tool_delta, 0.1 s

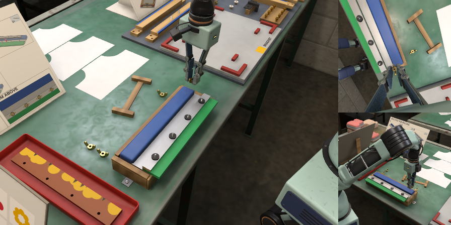R 102 576 743, 0 100 0, -79 0 61, 15. Base. Camera 1520, 4 70 71, 100 -5 0

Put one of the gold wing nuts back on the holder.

R511469502501501452485 B500500500
